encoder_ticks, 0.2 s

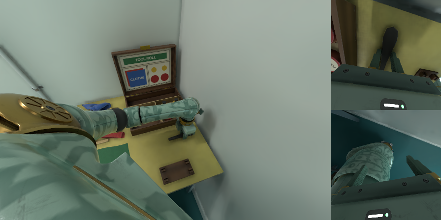R joints -23 -1 -8 97 18 -81 32, 186 -193 606, 0 0 -100, 0 -100 0, 110. L joints 36 31 -45 93 80 -116 49, 446 215 792, -1 1 -100, -49 -87 0, 28. Torso joints 355. Base. Head 41 49. Camera 119 52 1388, 50 43 -75, 66 -75 0
1788,2042,1953,3152,2257,1126,2412,110,2453,2396,1534,3106,2964,724,2604,28,355,0,0,2048,2517,2602

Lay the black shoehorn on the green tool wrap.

1788,2042,1953,3152,2257,1126,2412,110,2456,2398,1534,3112,2971,715,2612,23,355,0,0,2048,2517,2602
